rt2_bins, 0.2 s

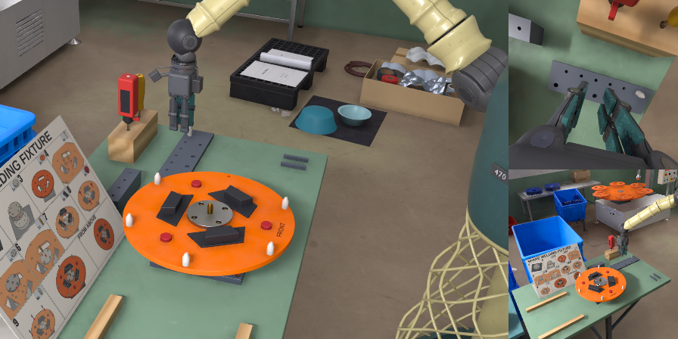R 696 -619 118, 1 1 -100, -64 -76 -1, 29. Base. Camera 1308 813 911, -44 -74 -51, -88 46 9

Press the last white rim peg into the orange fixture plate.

0 104 92 119 128 128 128 190 128 128 128
